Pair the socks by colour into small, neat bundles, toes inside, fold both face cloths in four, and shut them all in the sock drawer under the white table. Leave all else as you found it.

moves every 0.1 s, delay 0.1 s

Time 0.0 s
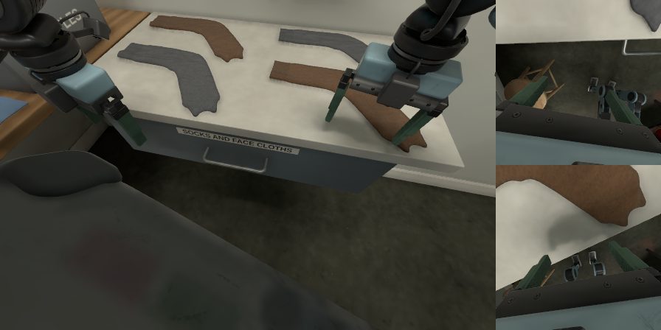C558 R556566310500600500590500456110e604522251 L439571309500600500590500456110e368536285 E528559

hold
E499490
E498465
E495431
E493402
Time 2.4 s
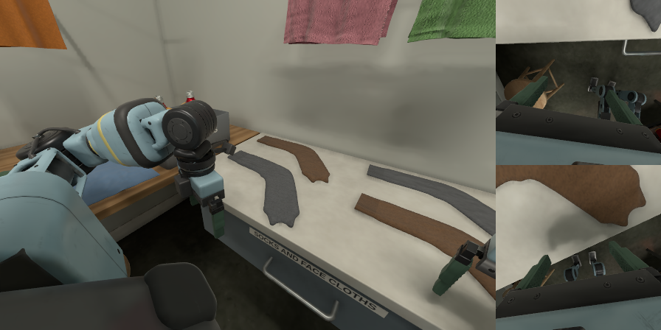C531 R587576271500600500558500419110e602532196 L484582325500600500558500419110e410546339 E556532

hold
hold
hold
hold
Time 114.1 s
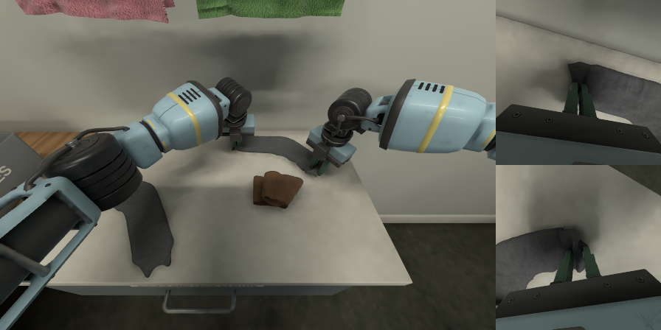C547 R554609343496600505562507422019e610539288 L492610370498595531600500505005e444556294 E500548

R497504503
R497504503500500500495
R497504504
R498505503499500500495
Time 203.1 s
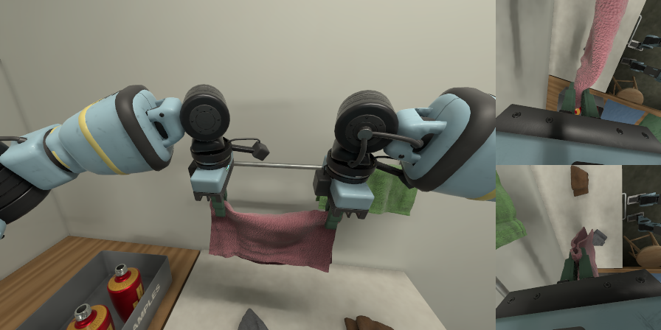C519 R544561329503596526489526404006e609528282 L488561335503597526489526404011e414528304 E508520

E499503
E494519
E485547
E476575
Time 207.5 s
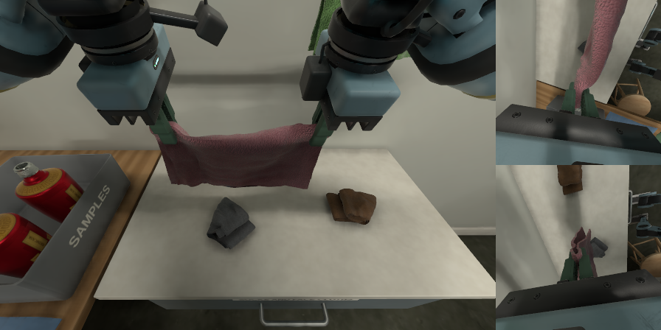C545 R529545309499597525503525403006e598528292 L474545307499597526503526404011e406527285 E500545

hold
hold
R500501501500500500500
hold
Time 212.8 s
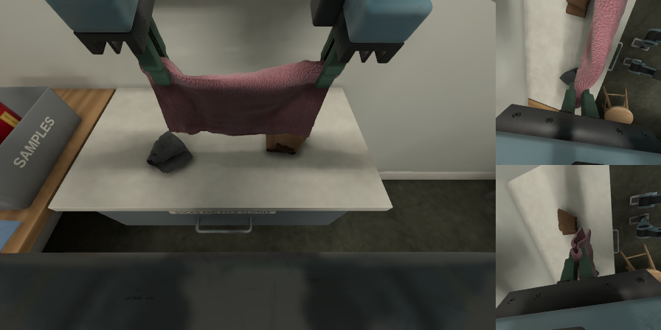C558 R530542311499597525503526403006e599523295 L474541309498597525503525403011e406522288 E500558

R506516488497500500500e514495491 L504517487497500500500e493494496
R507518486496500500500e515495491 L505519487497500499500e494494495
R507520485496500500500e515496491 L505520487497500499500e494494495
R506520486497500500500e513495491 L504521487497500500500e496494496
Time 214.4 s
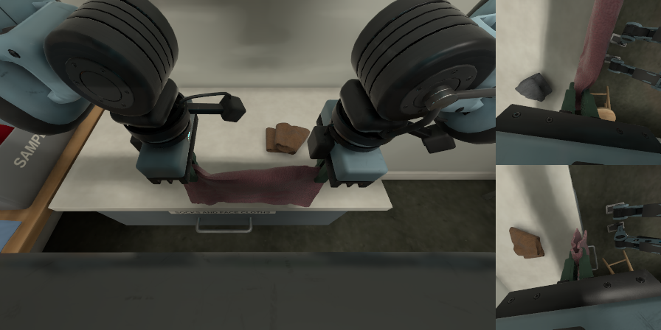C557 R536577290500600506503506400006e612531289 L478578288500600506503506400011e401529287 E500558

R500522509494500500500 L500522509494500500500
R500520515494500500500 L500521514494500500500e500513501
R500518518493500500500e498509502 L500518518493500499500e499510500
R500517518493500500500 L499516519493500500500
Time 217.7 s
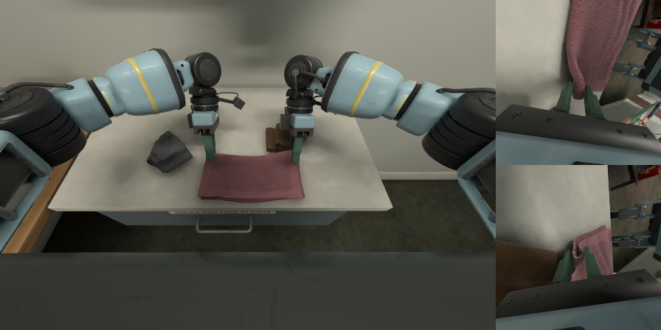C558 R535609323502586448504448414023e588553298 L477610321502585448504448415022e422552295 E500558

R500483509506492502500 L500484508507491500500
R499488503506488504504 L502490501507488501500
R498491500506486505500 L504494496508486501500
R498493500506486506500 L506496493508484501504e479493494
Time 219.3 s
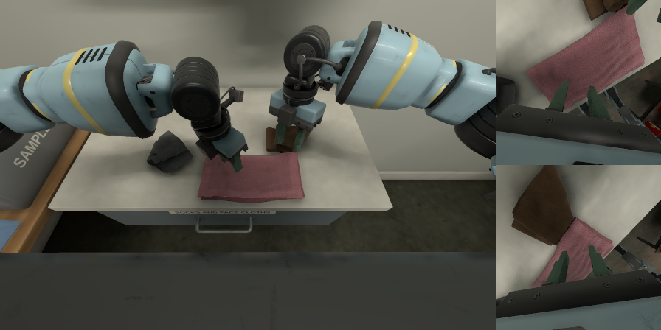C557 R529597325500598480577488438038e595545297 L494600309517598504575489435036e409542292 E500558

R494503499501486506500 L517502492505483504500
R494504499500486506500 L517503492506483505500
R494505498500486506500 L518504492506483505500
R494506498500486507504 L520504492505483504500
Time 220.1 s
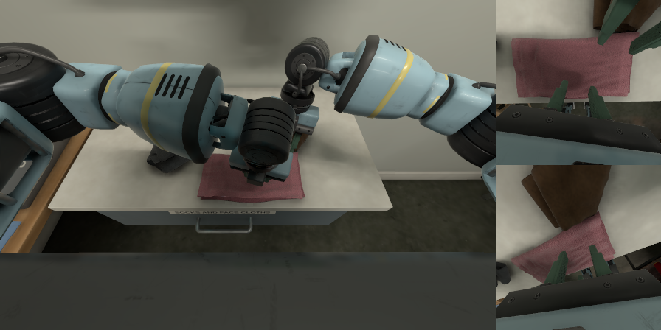C557 R524601323490597479597505476042e596550297 L510603303497597524598508480041e435540298 E500558

R494508498501488506500 L519506494504485504500e537501498
R494508498500490505500 L516505495504487503500e531500497
R496506499500493503500 L512504497503491502500
R497504500500495502500 L508503498502495501500
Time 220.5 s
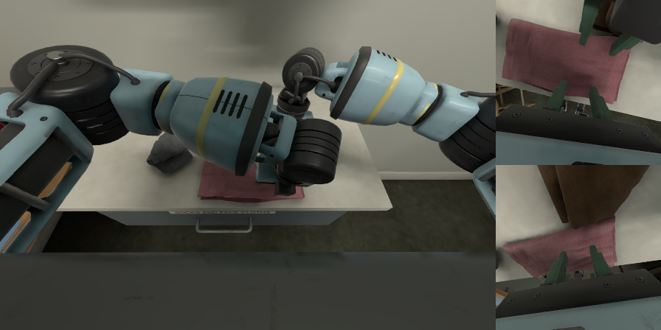C557 R521605322486596477599513495042e595553296 L518605301486595529599514503042e450541298 E500558

R498502500500497501500 L504502499501497501500
hold
hold
hold
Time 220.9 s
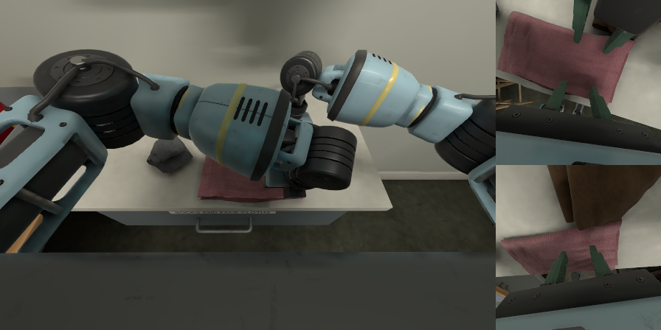C557 R520606322485596476599515500042e594554296 L520606300482594530598516509042e455541297 E500558

hold
hold
B500495500
B500487500
R502500500 B500479500
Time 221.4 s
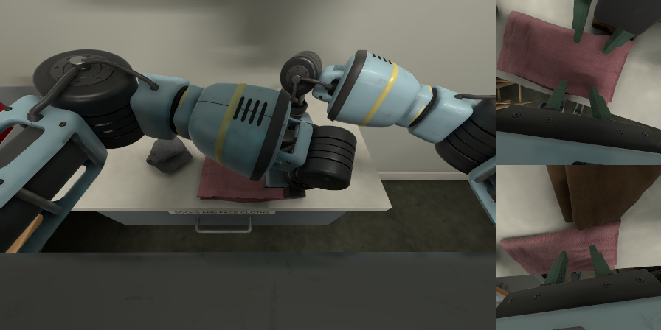C557 R520606322486596476599515499042e595554296 L521606300483594530598515509042e455541298 E500558

B500474500
B500473500
B500475500
B501481500
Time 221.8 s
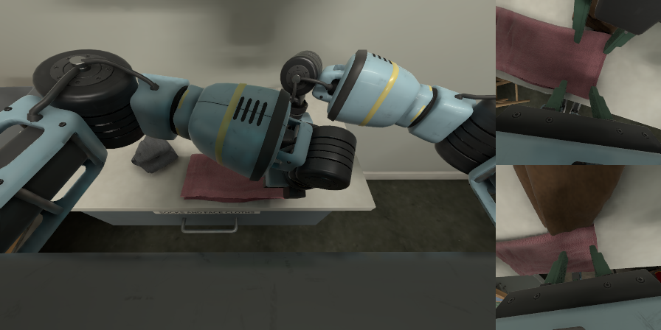C557 R520606322485596476599515499042e593554296 L520606300482594530598516509042e453541297 E500558

B501489500
hold
hold
hold
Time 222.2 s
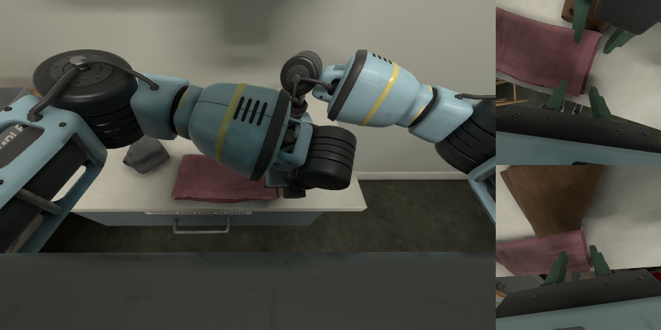C558 R520606322485596476599515500042e594554296 L520606300482594530598516509042e455541297 E500558

hold
hold
hold
hold
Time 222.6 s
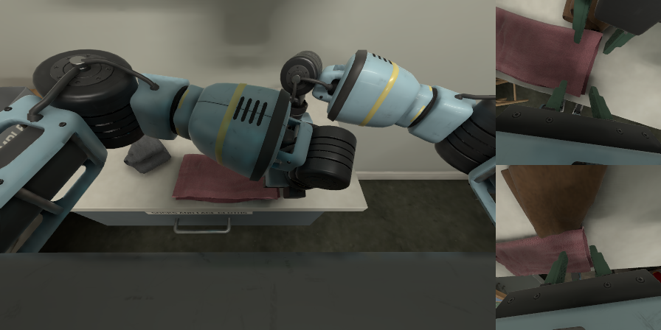C557 R520606322485596476599515499042e594554296 L520606300483594530598516509042e455541297 E500558

R500501500 L500501500
R500503501 L500503500500500499500
R500506501500500499500 L500506499
R500508502500500498500 L500508499500501498500
R501510502500499498500 L500510499
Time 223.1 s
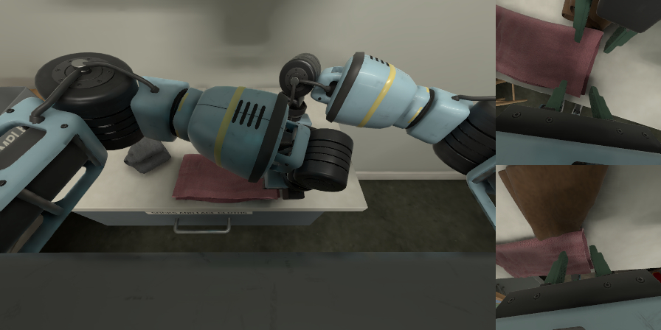C557 R520608323486596476599514500042e594555296 L520608300484594530599514509042e454542298 E500558

R501511503500499498500 L499511499500501498500
R501511503500500498500 L500511498500501498500
R500509502500500498500 L500509499500501498500
R500506501 L500507500
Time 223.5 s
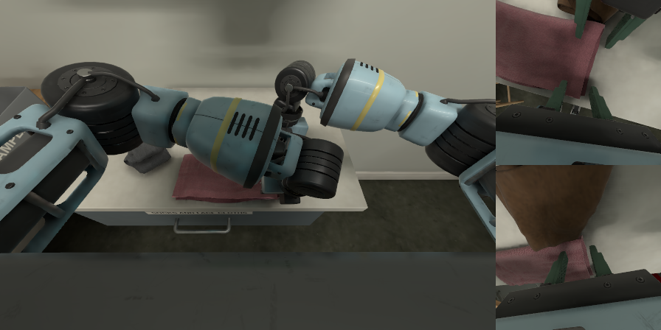C558 R521612324489596476599511500042e592556297 L520613299487595530599511507042e453545298 E500558

R500504501 L500504500501500499500
hold
L500501500
hold
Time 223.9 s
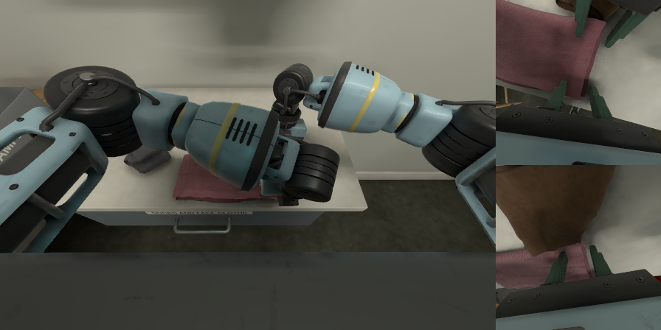C557 R521614324490597476599510500042e591557297 L520614299488594531599510507042e452546298 E500558

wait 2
R500502500 L500501500
R500503499 L500503500
R499504499 L499504501
R499504499 L499503501
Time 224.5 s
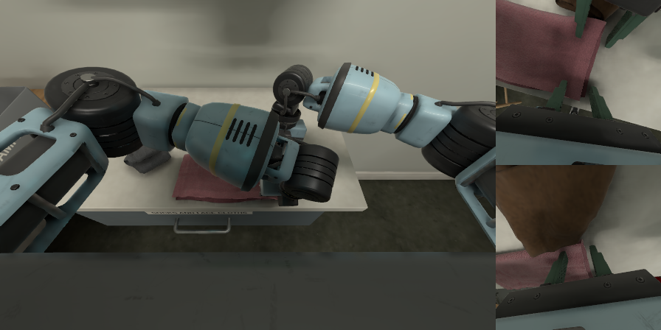C557 R521614324490597476599510500042e591557297 L520615299488594531599510507042e452547297 E500558

R500504499 L499503501
R500503499 L500503501
R500503499 L500503502
R499504499500500500494 L500503502500500500494
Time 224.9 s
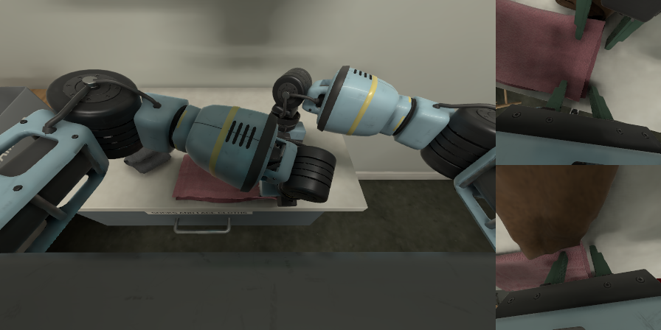C557 R520616324490597476599511500042e591558297 L520616300488595531599510507042e452548297 E500558

R498503499 L498503501
R497503500499500500488 L497503500500500500490
R497503500499500500500 L496503500500500501500
R497503500500500501492 L496503500499500501495
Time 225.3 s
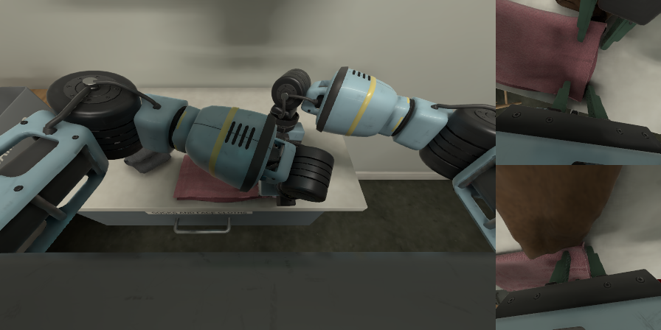C557 R519616324489596476599511500030e591558297 L519617300488594531599510507028e452548298 E500558

R497503500500500502500 L496503501499499502500
R497503500499501502494 L496503501500499503493
R497503500499501503500 L496502500500499503500
R497504500500501504493 L496503500500499503493
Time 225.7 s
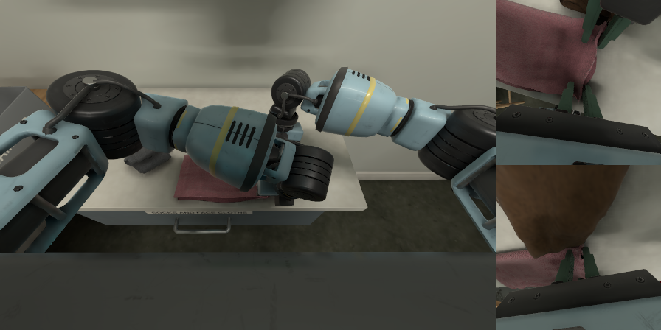C557 R518616324487596476599514500018e591559297 L518617300485594530599514508017e452548298 E500558

R496503500500501505500 L496503500499498505500
R497503500500502505495 L496503500499498506494
R497504500500502504500 L497503500500499505500
R499503500500501502500 L498503500500499502495
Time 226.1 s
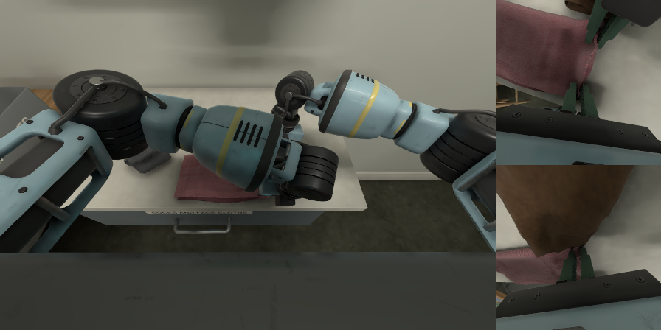C557 R517616324479595476598521498009e593561296 L516617300478593530597520510009e454548297 E500558

hold
R499504500
hold
hold
hold
L499504500
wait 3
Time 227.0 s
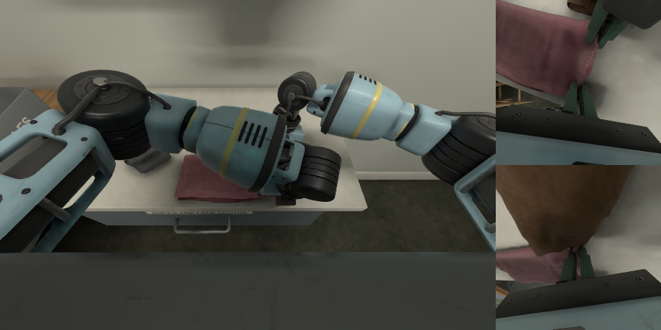C557 R516616324477594476597523497009e593561295 L516617300476592530597522511007e455547297 E500558

hold
hold
hold
hold
hold
hold
hold
hold
hold
hold
R500505499
hold
R500504500
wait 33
R499502499 L498501500
R499500499 L498498500
R498495500499499499500 L497495500499501499500
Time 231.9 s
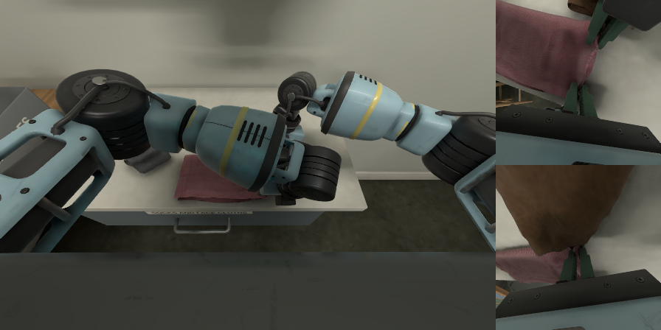C557 R516616323477594476597523497008e593561295 L516616300476592530597522511006e455547297 E500558

R497490500499499498500 L497491499499501498500
R495486500500499496500 L496486499500501497500
R494484500500499495500 L494484500500501496500
R493484500500498494500 L493484500500502494500
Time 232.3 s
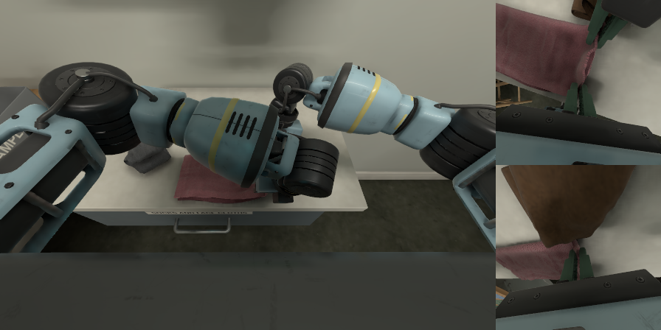C557 R515611323482595475598519499007e591559297 L514611300479593530598519509006e452545298 E500558

R492485501500498494500 L491484500500502493500
R489487500500498493500 L489486500500502493500
R488489500500498492500 L488489500500502493500
R488491500500499493500 L488492500500502494500
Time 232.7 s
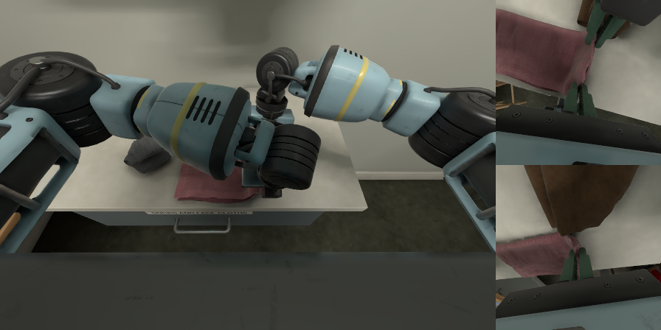C557 R511605323492596475600509501007e584554299 L510605300490595530599509506006e442542298 E500558

R488493500500499494500 L489494501500502494500
R491496500500499495500 L491496501500502495500e480495499
R494498500500499497500 L494498500e488497499
L497499500e493499500
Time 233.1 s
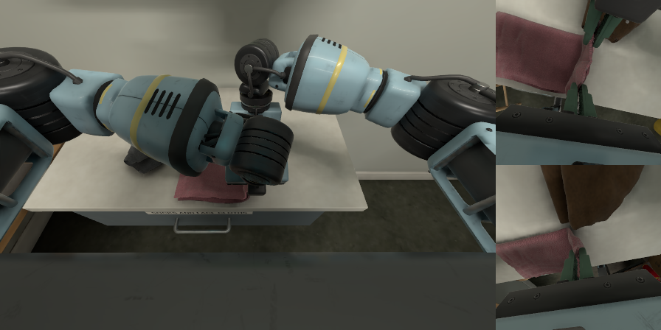C558 R506602323500597475600500503006e575550301 L506602300498595531600501503006e432541298 E500558

hold
L500501499500500500500
hold
L500500500
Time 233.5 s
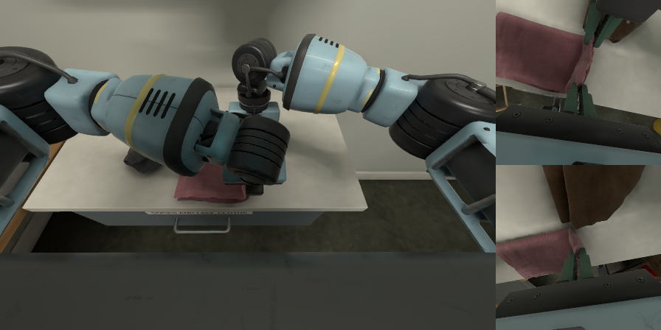C558 R506602323501597475600500503006e574550301 L505602300498595531600501503006e431541298 E500558

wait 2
B500504500
B500509500
R498500500 B500516500
B500522500
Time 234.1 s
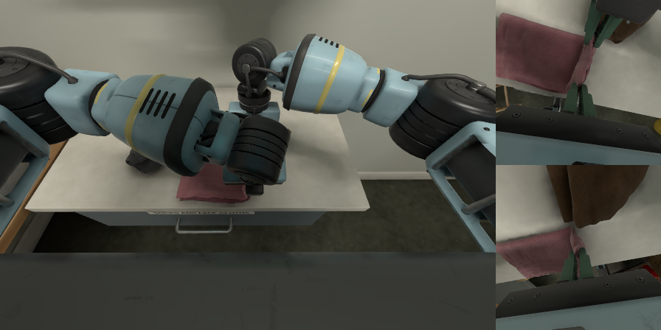C557 R506602323500597475600500503006e574550301 L505602300498595531600501503006e431541298 E500558

B500526500
B501530500
B501533500
B500535500
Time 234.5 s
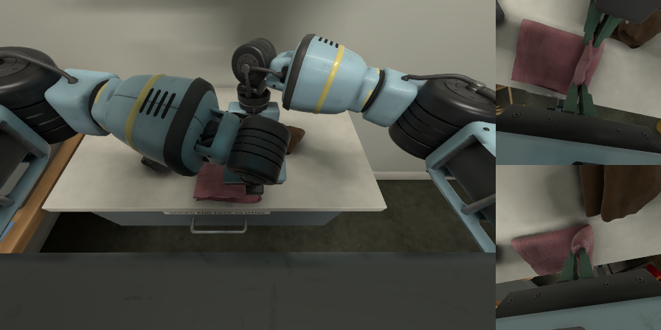C557 R506602323500597475600500503006e575550301 L505602300498595531600501503006e432541298 E500558

B500535500
B500534500
B500531500
B501527500
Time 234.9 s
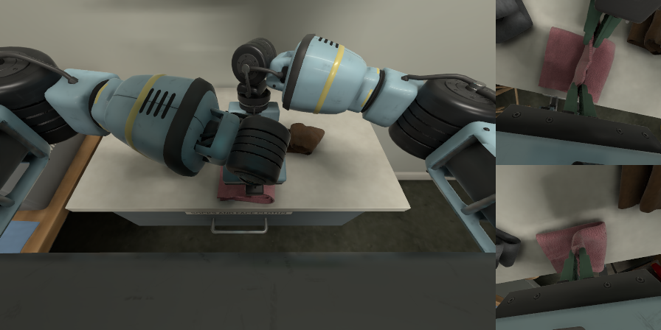C557 R506602323501597475600500503006e576550301 L505602300498595531600501503006e433541298 E500558

B501523500
B500518500
B500512500
R501500499
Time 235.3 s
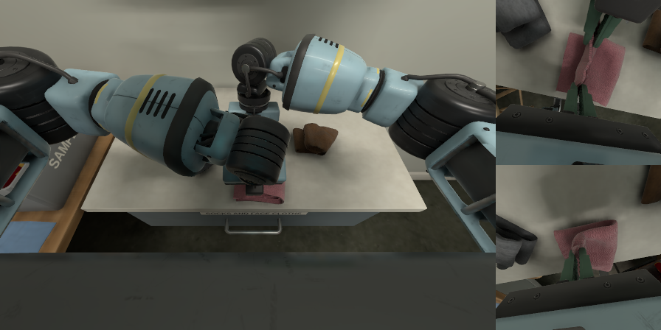C558 R506602323501597475600500503006e575550301 L506602300498595531600501503006e432541298 E500558

hold
hold
hold
hold
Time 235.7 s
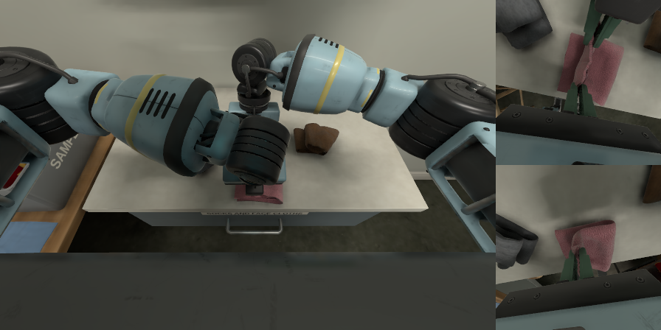C558 R506602323501597475600500503006e573550301 L505602300498595531600501503006e430541298 E500558

hold
hold
R499501500500500498500 L499501500500501498500
R498502500500499497500 L498502500500501496500
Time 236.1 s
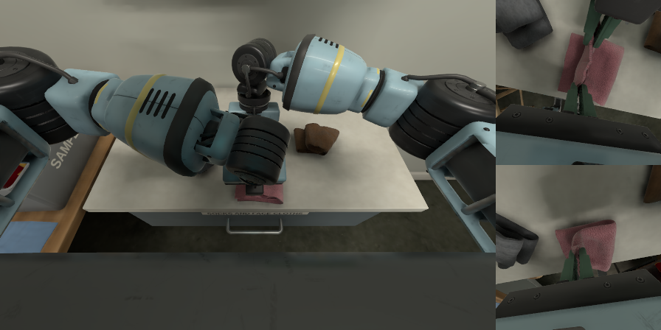C557 R506602323501597475600500503006e574550301 L505602300499595531600501503006e431541298 E500558

R496503500500498494500 L496504499500502494500
R495505500501498492500 L495505499500503492500
R494507499501497490500 L494507500501503490500
R495508499501497488500 L494508500501503488500
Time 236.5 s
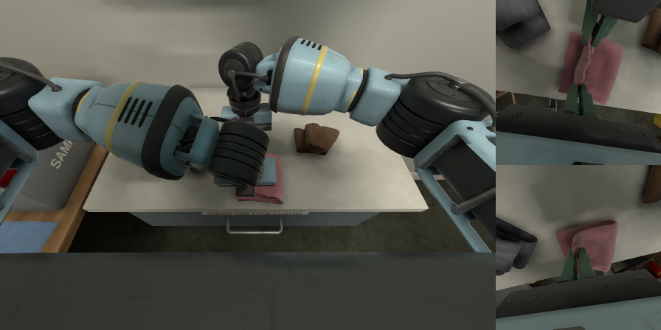C557 R504604323511596476599490506006e568549302 L504604299509595531600490500005e424543296 E500558

R495509499500497487500e470494499 L494510500500504488500
R495509500500497487500e468491498 L495510500500504488500
R496510500500497488500e468495497 L496511500500504487500
R496511500501497488500e468497495 L495511500500504488500
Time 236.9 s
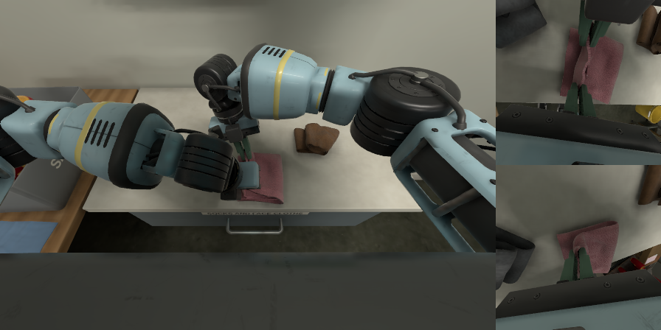C558 R502607322530593477595472510006e555547301 L502608299528591530596472494005e411549292 E500558

R497511500501497489500e470497494 L496511501501504489500
R497508500500497490500 L498510501501503490500
R499506500500498493500 L499508500500502493500
R499505500500499496500 L499506500500502496500
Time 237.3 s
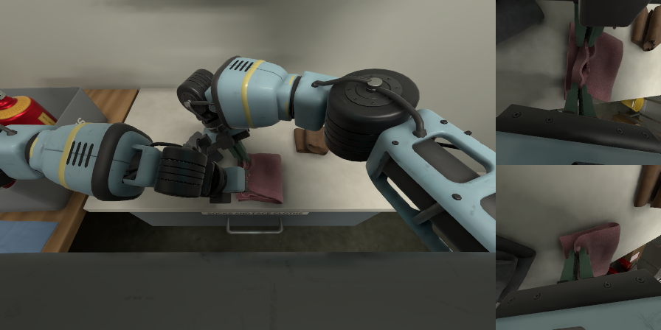C557 R500612322545587479589457514006e542546298 L501612299544585530590457489005e400556286 E500558

R501503501 L499505501
L499503500499500500500
hold
hold
R501501501500500500508 L502501500500500501510
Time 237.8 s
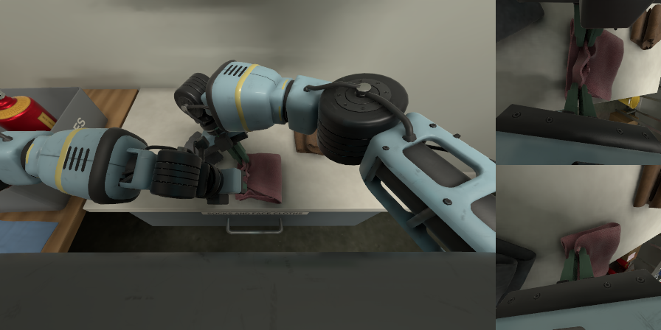C557 R501612322547586480588455514006e540547297 L500613299547584529588455488005e398557284 E500558

R503500501500500500516 L504500500500500501517
R505499501 L505499500
R504498501 L504498500
R501497501 L502497499
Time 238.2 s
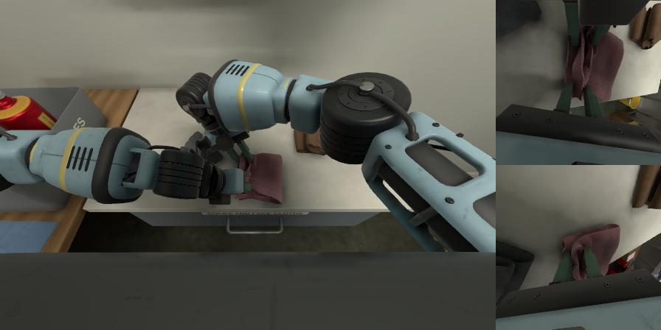C557 R502612323547586480588455514022e541547297 L501613299546584529589456488022e399557284 E500558

R498495501 L499495498
R496493502 L497493497
R494491502 L496492497499499501500
R492487503500500501500 L493488495499499502500e496488501
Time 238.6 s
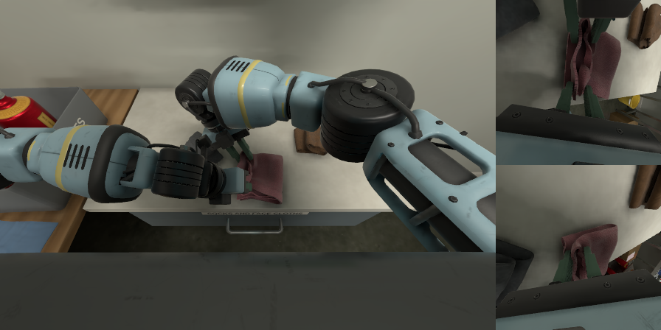C557 R501610323547586480588455514022e541546297 L501611298546584529589456488022e399556284 E500558

R491483504501500503504 L491483494500499503504e495482502
R494480505502503505500 L487480495500501504500
R497478504503505506506 L484479498499502506505
R501478504504507508500 L481480500499504508500
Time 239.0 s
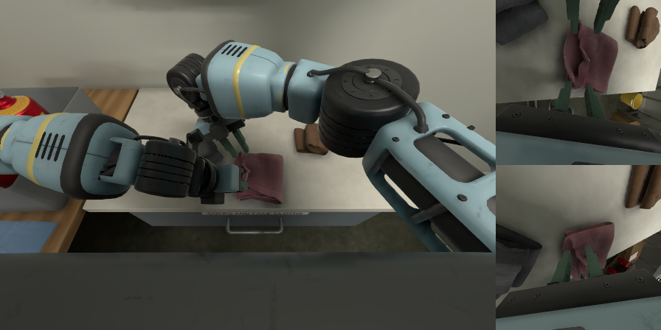C557 R498603325543588480590459512026e540542297 L497604296542586529591459489026e397550285 E500558

R503479504505509509503 L479481501499505508503
R506480504506509510500 L477482503499505508500
R509481503506509510503 L476483505500505509503
R513482502505509509500 L475484507500505509500e490479492
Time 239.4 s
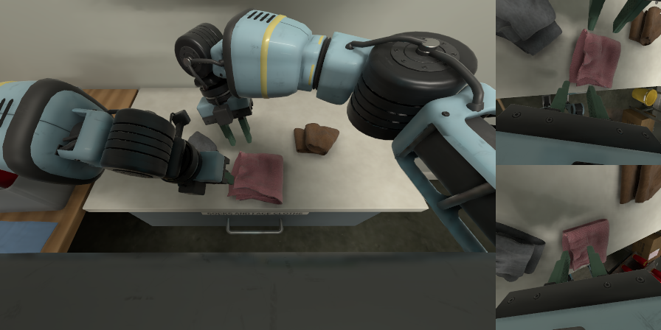C558 R499594326529594483596471498033e551536300 L488595296533591525594470483033e392540282 E500558

R516483502505509509503 L473486509499504509503e487482490
R517486501505508509500 L474489509499504507500e489487489
R517488501504507507500 L477492510499504506500
R515493500502505505500 L482495508499503505500
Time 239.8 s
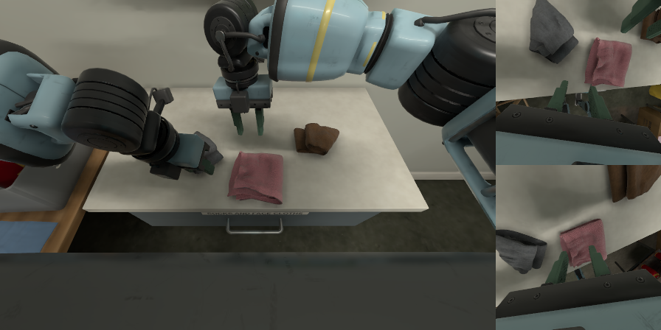C557 R505586327513598488598485484039e568532302 L477589300523594523596482477039e387533278 E500558

R510495500501503503500 L489497506500501503500
R505498500 L494499504
L498500501500500501500
R500501500500500500500
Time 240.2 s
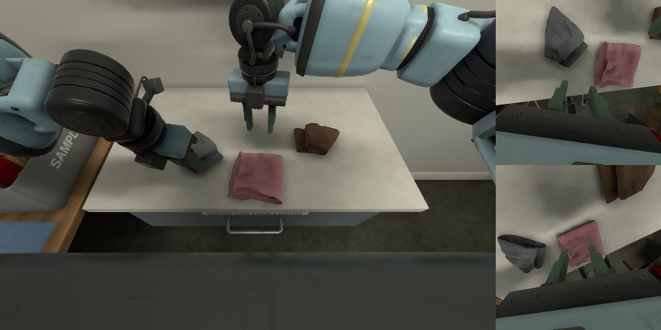C557 R510584327507599489597491478039e576531301 L471588302519596522596487475039e384532275 E500558

hold
hold
B501497500
B502492500
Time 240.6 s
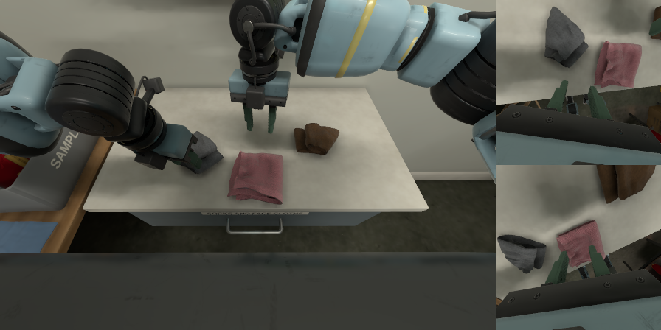C557 R510584327507599489597491478039e576531301 L471588302519596522596487474039e385531275 E500558

B504486500
B506480500
B508475500
B509472500
